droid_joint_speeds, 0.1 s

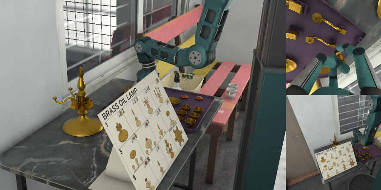R joints 30 5 90 -4 -112 -14, 385 -167 67, 36 -10 -93, 89 -27 38, 27, tips 0 29 106, 16 9 152, -15 9 152. Torso joints 743. Base. Camera 201 1290 718, 10 -91 -40, -99 -12 3

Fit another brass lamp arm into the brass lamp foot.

[0.00, 0.00, -0.08, 0.00, 0.08, 0.00, 0.82, 0.000, 0.000, 0.000, 0.000, 0.000, 0.000, 0.000, 0.000, 0.000, 0.000, 0.000, 0.000, 0.00]
